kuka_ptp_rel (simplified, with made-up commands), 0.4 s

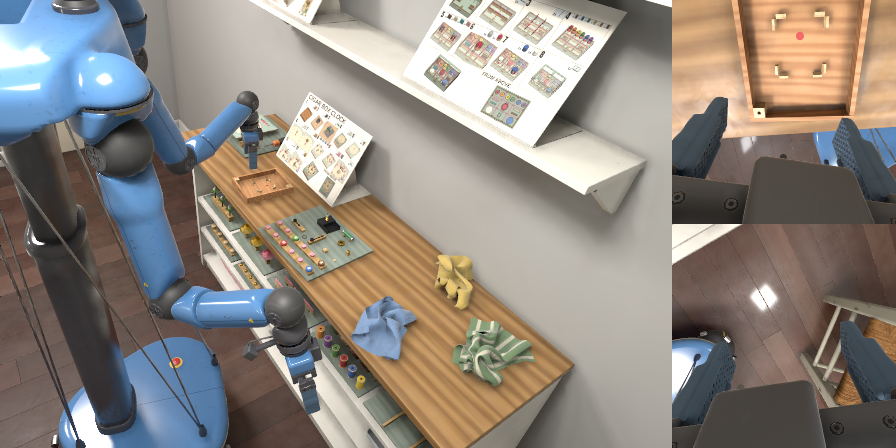R joints 45 5 118 0 -107 -45, 372 -507 968, 19 -18 -97, -2 -98 18, 94. L joints 37 15 98 0 -111 -37, 436 488 932, 4 3 -100, 0 -100 -3, 94. Torso joints 740. Base. Camera 169 -1052 1862, 30 73 -61, 95 -31 10

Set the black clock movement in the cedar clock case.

R: PTP_REL {A1 0.08, A2 0.06, A3 0.18, A4 0.02, A5 -0.24, A6 -0.07}
L: PTP_REL {A1 0.04, A2 -0.01, A3 0.22, A4 0.00, A5 -0.22, A6 -0.04}
SET_torso({t1 -36.2})
